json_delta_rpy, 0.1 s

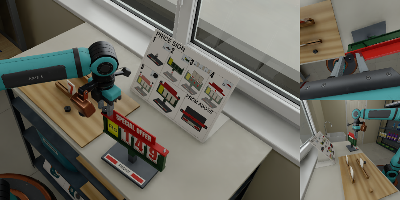R 467 -269 1076, 0 0 -100, -1 -100 0, 36. Camera -49 -855 1954, 54 42 -73, 66 -75 6

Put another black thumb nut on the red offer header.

{"arm": {"position": {"x": 0.0, "y": 4.0, "z": 11.5}, "rotation": {"roll": -0.2, "pitch": -0.5, "yaw": 1.3}}}
